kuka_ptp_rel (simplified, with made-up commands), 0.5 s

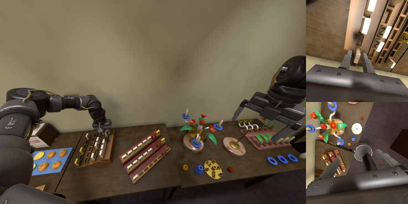R joints 143 37 -128 118 -68 34 -159, 450 -290 467, 0 0 -100, -59 -80 0, 110. L joints 88 53 -121 87 -58 1 -34, 500 462 118, 0 0 -100, -36 93 0, 31. Torso joints 916. Camera 135 20 774, 76 17 -62, 22 -97 0

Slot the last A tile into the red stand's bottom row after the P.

L: PTP_REL {A1 -0.12, A2 0.27, A3 0.03, A4 0.39, A5 0.39, A6 -0.61, A7 0.04}
L: GRIP(0.2)
